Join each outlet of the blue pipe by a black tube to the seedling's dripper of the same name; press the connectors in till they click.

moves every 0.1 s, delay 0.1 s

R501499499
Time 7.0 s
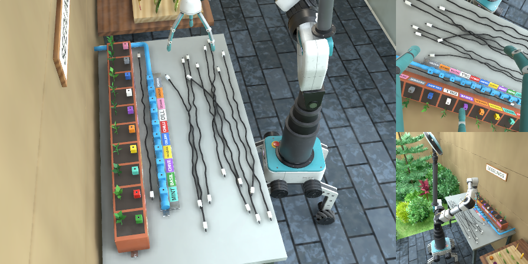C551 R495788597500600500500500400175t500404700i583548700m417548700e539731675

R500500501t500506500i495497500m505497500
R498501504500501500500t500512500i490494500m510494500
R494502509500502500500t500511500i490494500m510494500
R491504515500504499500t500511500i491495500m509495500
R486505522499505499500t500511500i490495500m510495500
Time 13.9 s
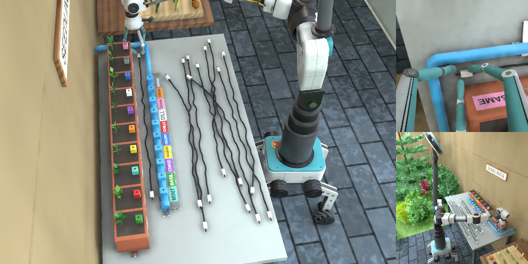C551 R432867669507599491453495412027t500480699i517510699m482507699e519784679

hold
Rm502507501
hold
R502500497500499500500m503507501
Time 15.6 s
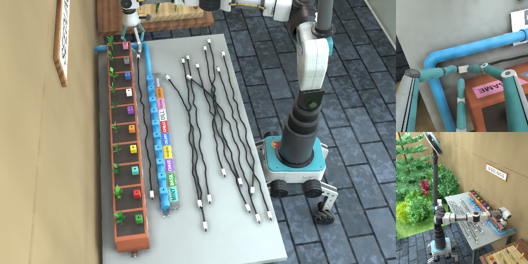C551 R430864668509598483442492419024t500482699i516509699m484507700e516788667

hold
R506499498500500500500
hold
hold
hold
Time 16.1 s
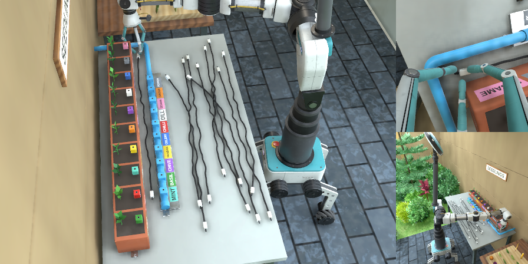C551 R431865668510598483441492420025t500482699i516509699m483510700e515790662

Rm502503500
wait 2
R506498497m503502500e497501484
R506497497e495502474
R505497497e493505470
R504498497e493508479
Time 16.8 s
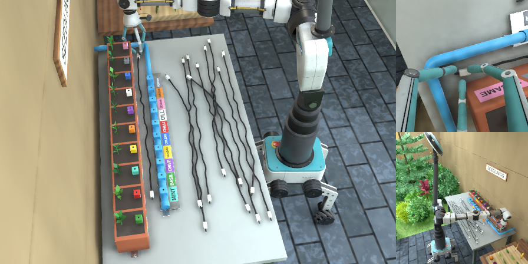C551 R431865668510598482441492420025t500482699i516509699m483510700e514790656

R504499498e494509486
R504499498500500500500e495507495
Rm503502499
hold
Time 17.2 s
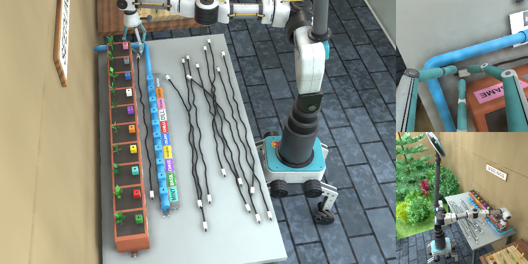C551 R431865668510598482440492420024t500482699i516509699m484509700e512792647

Rm504503500
hold
hold
R503499499499503499500
R502499499498507499500
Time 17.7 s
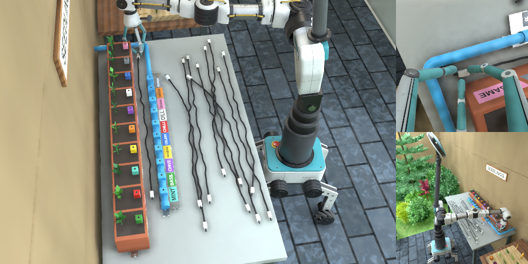C551 R431865668510598482440492420024t500482699i516509699m484508700e511792647

R501499499496510498500m504503499
R501499498495512497500
R501499498494514497500m502503500
R502499498494514497500
